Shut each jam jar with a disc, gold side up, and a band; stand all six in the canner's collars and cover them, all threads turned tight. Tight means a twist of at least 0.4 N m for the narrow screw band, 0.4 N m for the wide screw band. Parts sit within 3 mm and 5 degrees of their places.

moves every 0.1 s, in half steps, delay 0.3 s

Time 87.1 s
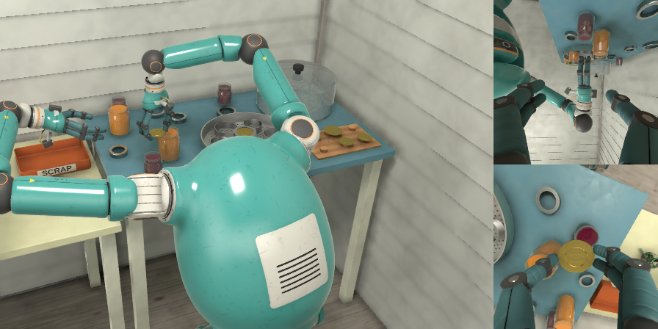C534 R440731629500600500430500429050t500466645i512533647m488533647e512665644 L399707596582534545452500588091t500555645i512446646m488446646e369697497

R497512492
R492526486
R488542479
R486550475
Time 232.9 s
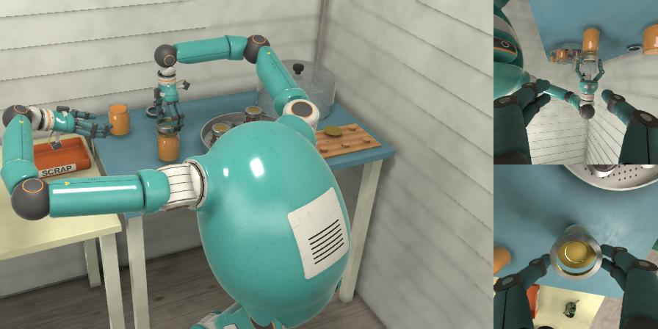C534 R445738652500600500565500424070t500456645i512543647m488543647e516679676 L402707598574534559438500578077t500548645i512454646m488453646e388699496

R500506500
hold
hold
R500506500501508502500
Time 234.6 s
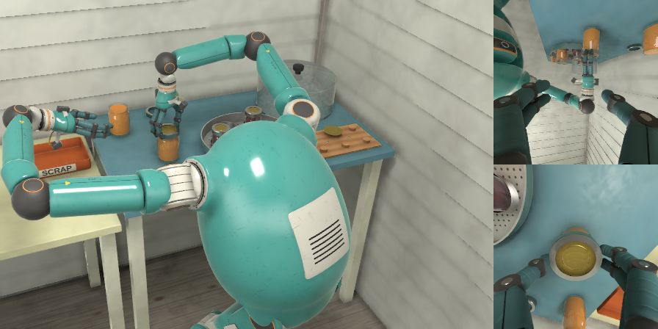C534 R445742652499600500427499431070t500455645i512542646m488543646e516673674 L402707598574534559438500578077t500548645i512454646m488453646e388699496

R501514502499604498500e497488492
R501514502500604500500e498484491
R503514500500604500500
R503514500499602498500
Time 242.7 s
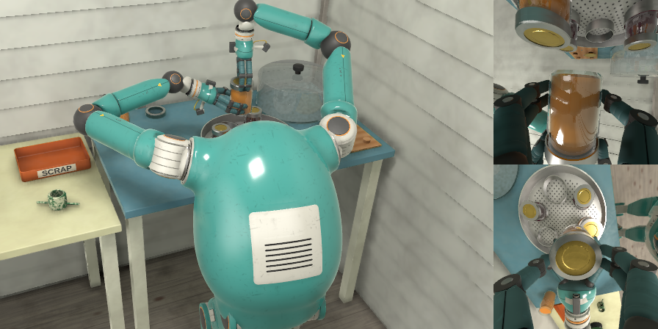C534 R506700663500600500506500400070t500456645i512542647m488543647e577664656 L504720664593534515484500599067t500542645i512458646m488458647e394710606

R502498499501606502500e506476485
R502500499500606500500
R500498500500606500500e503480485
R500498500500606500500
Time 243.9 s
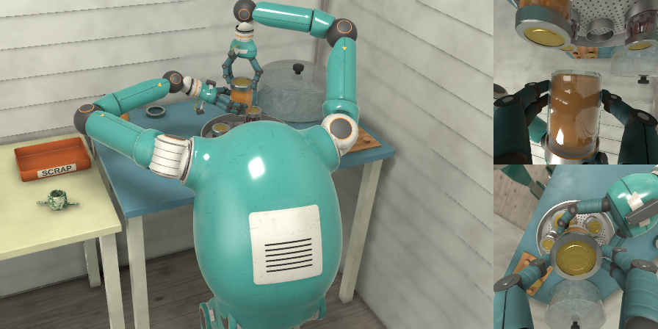C534 R506701663500600501423500563068t500457645i512542646m488542647e578651648 L504720664593534515484500599067t500542645i512458646m488458647e394710606

R499496498501600502500
R500500500498582501500e501502502
R500500500498562501500
R500498500500546500500e501502502 L500500500
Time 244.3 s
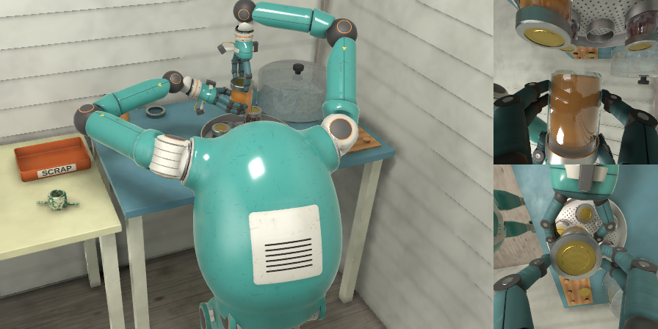C534 R506701663501600501491500600068t500457645i512542646m488542647e578651648 L504719664593534515484500599067t500542645i512458646m488458647e394710606

R502496499500536500500
R502498499500532500500
R500500500500532500500
R500498500500532500500
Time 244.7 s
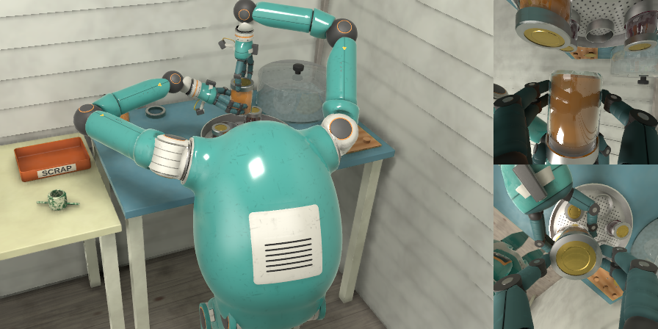C534 R506701663500600500534500594068t500457645i512542646m488542647e578652648 L504720664593534515484500599067t500542645i512458646m488458647e394710606

R500498500500532500500e499508506
R500498500500532500500
R500498500500532500500
R502496499500532500500
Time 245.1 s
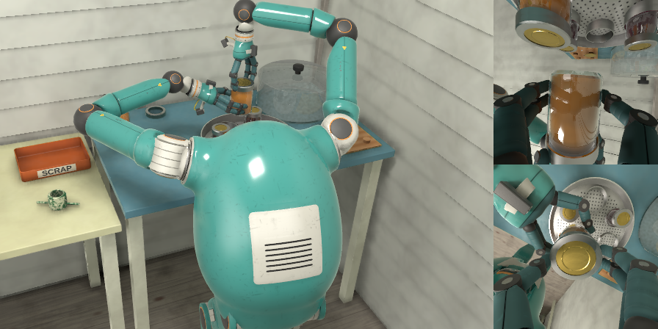C534 R506701663501600500556500583068t500457645i512542646m488542647e578652648 L504720664593534515484500599067t500542645i512458646m488458647e394710606

R502498499500532500500
R500498500500532500500
R500498500500498500500 L500500500500500500500
hold
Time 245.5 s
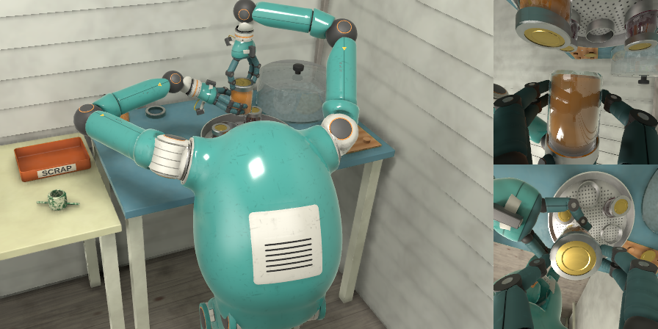C534 R506701663500600499574500567068t500457645i512542646m488542647e578651647 L504720664593534514485500599067t500542645i512458646m488458647e394710606

hold
hold
hold
R500498500500514500500
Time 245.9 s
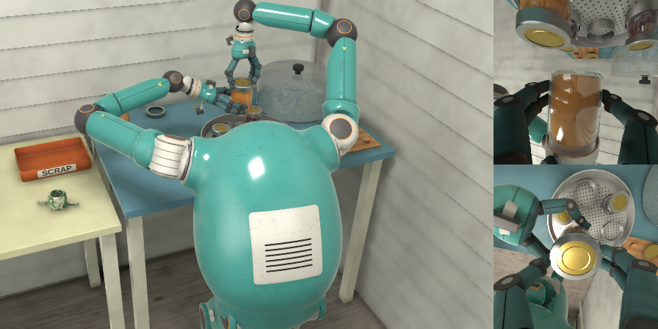C534 R506701663500600499576500565068t500457645i512542646m488542647e578652648 L504720664593534514485500599067t500543645i512459646m488458646e394710606

R500498500500528500500
R500498500500520500500
R500498500500510500500
hold
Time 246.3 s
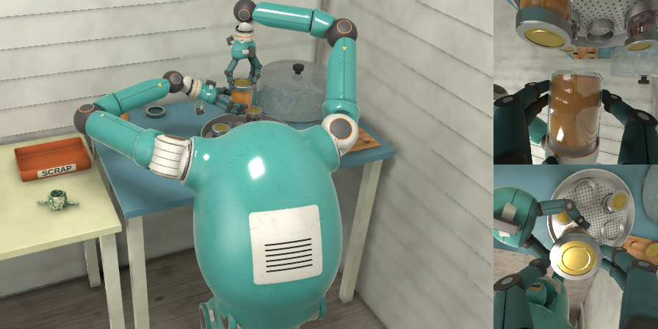C534 R506701663500600499580500560068t500457645i512542646m488542647e578651647 L505720663593534514485500599067t500543645i512459646m488458646e394710606

R500498500500504500500
Lt500472494i500523496m500523496
Lt500490499i500508499m500508499
L497498500t500501500i500499500m500499500
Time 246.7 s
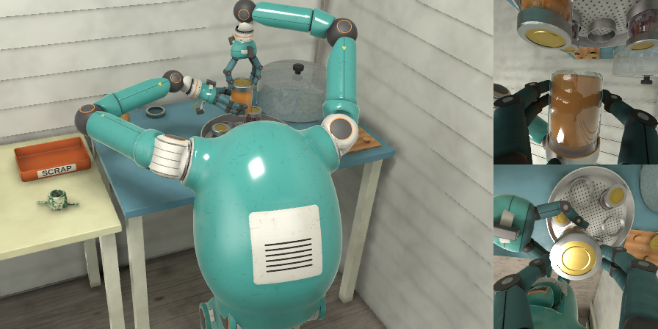C534 R506701663500600499583500555068t500457645i512542646m488542647e578651647 L505720664593534513487500599067t500543645i512459646m488459646e395710607

Lt500502500i500498500m500498500
R502498499 L494498499t500503500i500497500m500497500
L482496496t500503500i500496500m500497500
L467492493t500510500i500489500m500489500
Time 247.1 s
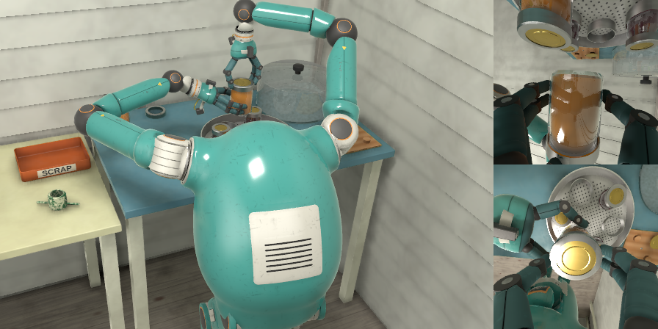C534 R506701663500600499584500555068t500457645i512542646m488542647e578651647 L504720664593534513486500599072t500545645i512457646m488456646e394710606

L445490487t500508500i500491501m500491500
R500498500500498500500 L427486483m500494500
R512500506500484500500 L407482481
R529504511500466500500 L393480479
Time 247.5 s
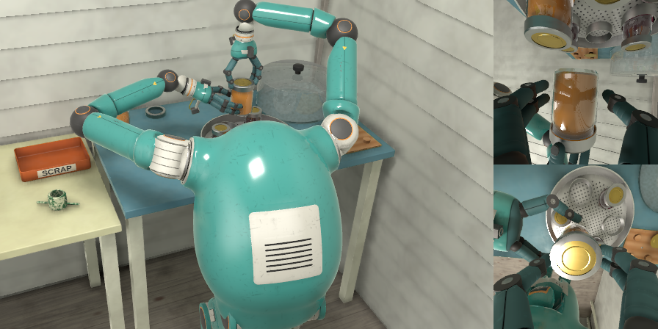C534 R506701663500600499584500554068t500457645i512542646m488542647e578651647 L497718662593534514485500599088t500553645i512448646m488448646e391710601

R546508517500446500500e543516507 L386478477
R561512523500430500500e556524507 L383476477
R576516530500424500500e568532506 L383476477
R584518534500424500500e574536504 L389478477
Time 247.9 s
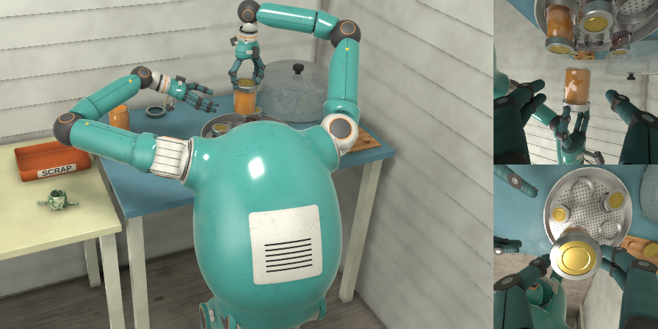C534 R512702665500600499568500573068t500457645i512542646m488542647e584653649 L474714658593534515484500599091t500555645i512446647m488446646e383707585

R576514530500424500500e566534500 L404480481
R564512524500428500500e552528498 L422484484
R546510517499442498500 L443490488
R530504512502462499500 L462492494500502500500
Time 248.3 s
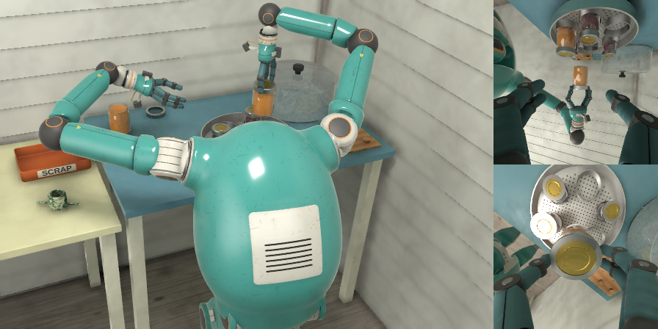C534 R529706672500600500518500598068t500457645i512542646m488542647e599661649 L450709653593534515484500599091t500555645i512446647m488446646e379702572

R515502506502482499500 L480498497
hold
hold
hold
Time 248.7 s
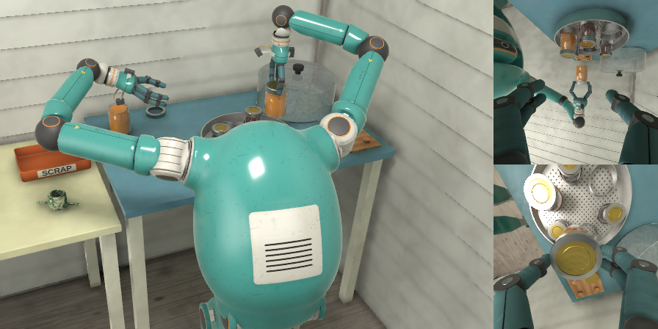C534 R536708674500600500487500599068t500457645i512542646m488542647e605664649 L441707651593534514485500599091t500555645i512446647m488446646e379700570

hold
R501512507
R503530518
R508548527
R510564535
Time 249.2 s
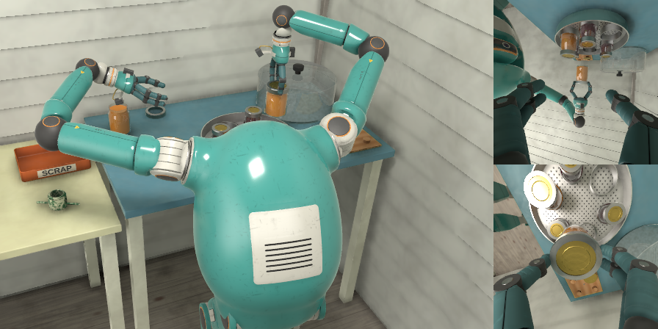C534 R536708675500600500487500599068t500457645i512542646m488542647e605665649 L441707651593534514485500599091t500555645i512446647m488446646e379700570

R509580538e505532514
R508588537e503530513
R504578522e501526512
R501560507e502522509
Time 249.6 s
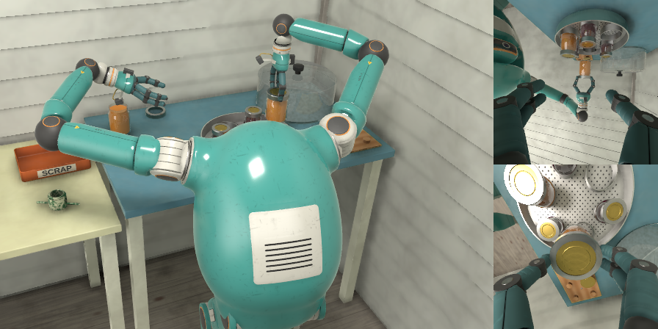C534 R538721681500600500487500599068t500457645i512542646m488542647e606671652 L441707651593534514485500599091t500555645i512446647m488446646e379700570

R500540500e501512504
R500526500
R500516500
R500510500
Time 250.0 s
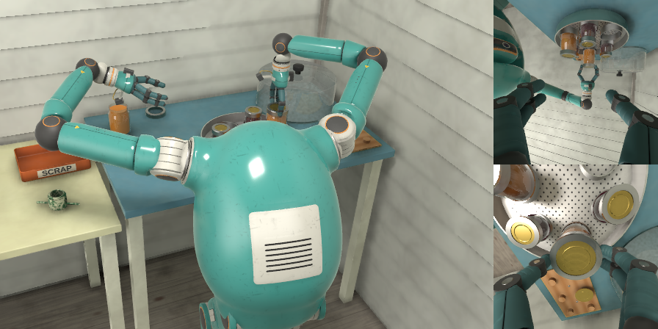C534 R539737685500600500487500599068t500457645i512542646m488542647e606676654 L441707651593534514485500599091t500555645i512446647m488446646e379700570

hold
hold
R500500500t500530494i500477496m500477496
Rt500510499i500492499m500492499
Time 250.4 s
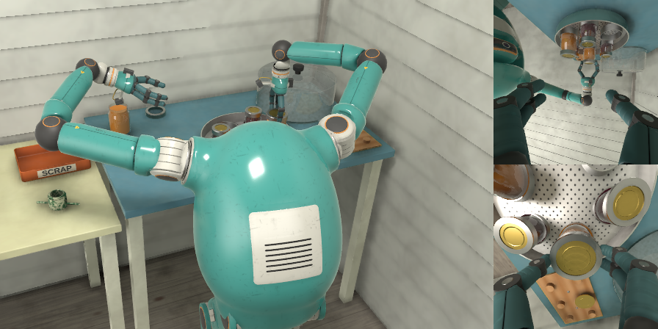C534 R539741685500600500487500599068t500457645i512542646m488542647e607677654 L441707651593534514485500599091t500555645i512446647m488446646e379700570

R502498499t500499500i500501500m500501500
R502494499t500498500i500502500m500502500
R499482498t500497500i500503500m500503500
R503468500t500497500i500503500m500504500
R518460504500502500500t500492500i500508500m500508500
R540464509500508500500t500494500i500506500m500506500
